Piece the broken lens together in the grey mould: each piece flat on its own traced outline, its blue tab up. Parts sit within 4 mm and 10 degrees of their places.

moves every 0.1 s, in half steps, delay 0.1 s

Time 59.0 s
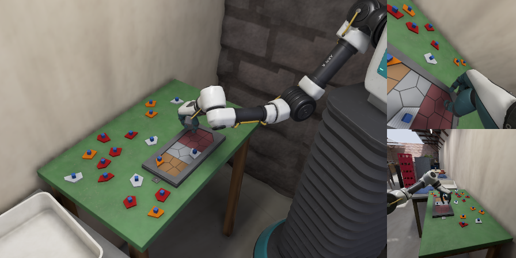C541 R504707489511598515424498564011t515528624i515566625m506543574r490541565l478540559e596673481

R481494603496504504500r500499501
R481496605496506504500
R481496605496506504500
R479496605496506504500
R479496605496506504500
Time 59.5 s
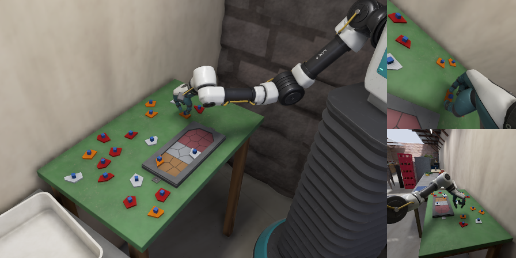C541 R498707517509599510426499568011t515528624i515566625m507543574r490540566l479540559e592672503

R479494603496506504500
R482494599496504504500
R484494591498504504500
R488498573498504504500
R491500555
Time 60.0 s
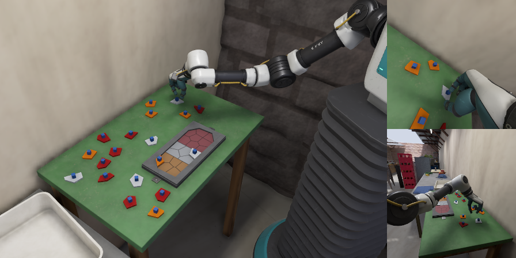C541 R492707543507600506430500571011t515528624i515566625m507543574r490540566l479540559e588665520

R495504534500502502500
R498508520500502502500
R499514508
R502514500
R502514496
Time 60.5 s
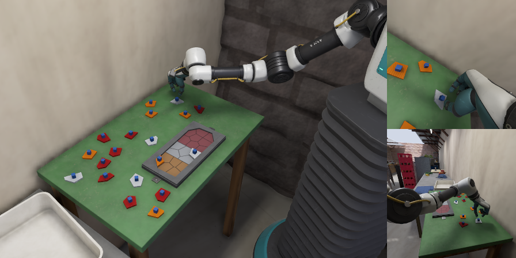C541 R490710550506600505431500572011t515528624i515566625m507543574r490540566l479540559e586662523

R504510498
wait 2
R502496498
hold
R502498498
R502506498
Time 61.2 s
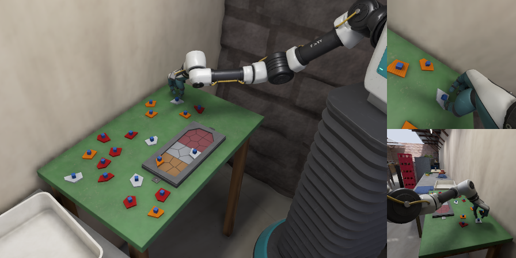C541 R490713550505600505431500572011t515528624i515566625m507543574r490540566l479540559e586663523

R502516496500498502500
R502518496
R504516498500500500500t500504500i500495500
R502508500i501491500
Rt500504500i500496500
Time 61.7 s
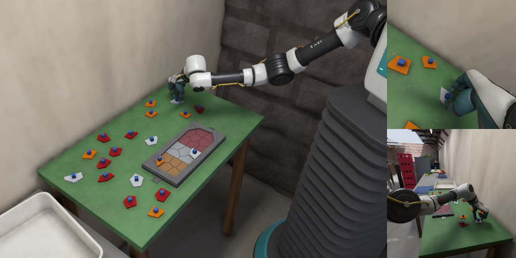C541 R490717550505600505430500572008t515530624i515563625m507543574r490540566l479540559e586663521

R502498498t499504500i500496500
Rt500504500i500498500
R504496498t500500499i500499500
Rt501504498i501495498m500500498r500500499l500500499
R504494500t500506498i501493498m500500497r500500497l500500497
